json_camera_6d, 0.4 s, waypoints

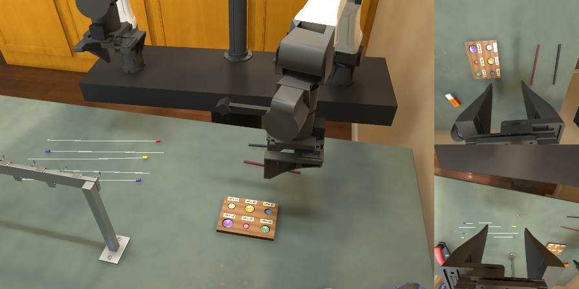R -218 -201 873, 4 78 62, 98 8 -16, 75. L 103 36 740, 5 73 68, 19 -67 72, 60. Camera 1436, -5 -74 -67
{"right": {"position": [-0.218, -0.201, 0.873], "rotation": [0.175, -0.615, 0.769, 0.984, 0.076, -0.163], "gripper": 0.075}, "left": {"position": [0.103, 0.036, 0.740], "rotation": [-0.981, -0.092, 0.170, 0.187, -0.673, 0.715], "gripper": 0.060}}

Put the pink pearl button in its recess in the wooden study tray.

{"done": true}
